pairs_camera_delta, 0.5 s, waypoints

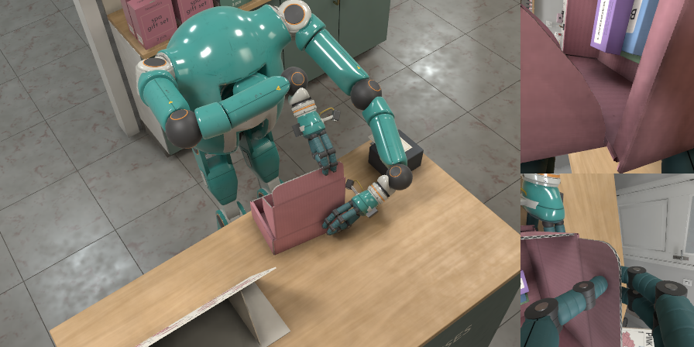R 170 -14 1530, 37 93 5, 21 -3 -98, 1, tips 0 -8 144, 12 9 146, -12 9 146. L 198 154 1682, -78 62 12, 37 30 88, 19, tips 0 19 146, 12 -18 147, -12 -18 147. Base. Camera 1459, -8 -63 -77

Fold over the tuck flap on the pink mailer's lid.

R: position x=-10 y=-12 z=+25 rotation rx=-9.4 ry=+3.5 rz=-1.8 grip=-1 thumb thumb_x=+0 thumb_y=+19 thumb_z=-10 index index_x=+0 index_y=-16 index_z=-8 middle middle_x=+0 middle_y=-17 middle_z=-8 | L: position x=+0 y=+0 z=+0 grip=-1 thumb thumb_x=+0 thumb_y=+0 thumb_z=-1 index index_x=+0 index_y=+0 index_z=+0 middle middle_x=+0 middle_y=+0 middle_z=+0 | base forward=+0 left=+0 turn_left=+0.0
